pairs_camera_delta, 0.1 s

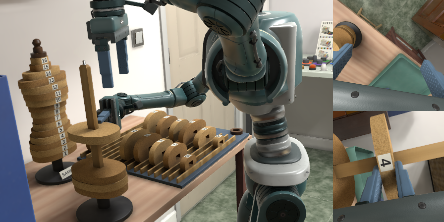R -192 44 1204, -19 32 -93, -8 -95 -31, 21. L -105 -76 865, 8 95 31, -16 32 -94, 110. Base. Camera 654, -8 -95 -31

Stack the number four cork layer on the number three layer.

R: position x=+6 y=+37 z=+11 rotation rx=+0.2 ry=-0.5 rz=-0.2 grip=-21 | L: position x=+1 y=+0 z=+0 | base forward=+0 left=+0 turn_left=+0.0
